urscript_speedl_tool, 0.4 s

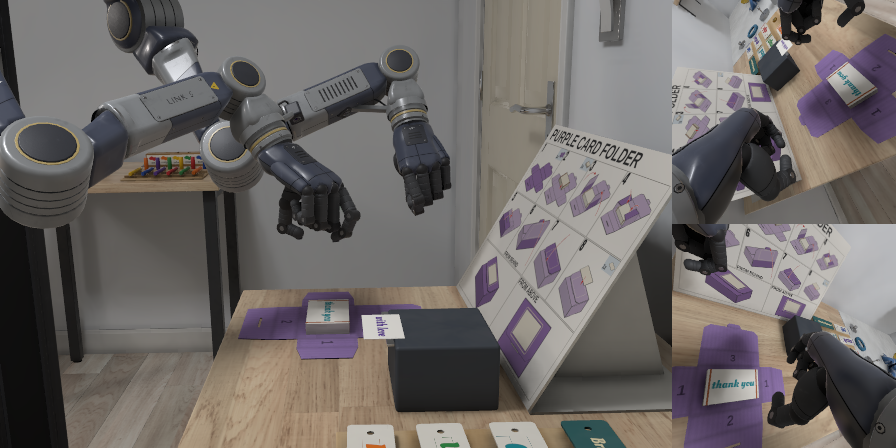R -31 234 921, 1 100 -2, 86 -2 -51, 29, tips 16 16 108, 16 76 108, 6 44 74, -10 40 66, -21 39 60. L 121 229 1070, 12 99 9, -8 -8 99, 3, tips 18 -33 106, 18 -60 108, 6 -44 74, -10 -40 66, -21 -39 60. Base. Camera 363, 0 22 98, 100 2 0

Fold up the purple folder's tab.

speedl(in_tool([0.006, 0.002, 0.026, -0.01, 0.02, -0.66]), a=5) # right
rq_move(236) # right
set_thumb([0.002, 0.020, -0.001]) # right
set_index([0.003, -0.038, 0.000]) # right
set_middle([0.000, 0.000, 0.000]) # right
set_ring([0.000, 0.000, 0.000]) # right
set_little([0.000, 0.000, 0.000]) # right
speedl(in_tool([-0.002, -0.042, 0.033, 0.02, -0.10, 0.07]), a=5) # left
rq_move(245) # left
set_thumb([0.000, 0.000, 0.000]) # left
set_index([0.000, 0.000, 0.000]) # left
set_middle([0.000, 0.000, 0.000]) # left
set_ring([0.000, 0.000, 0.000]) # left
set_little([0.000, 0.000, 0.000]) # left
set_base([0.000, 0.000, 0.000])
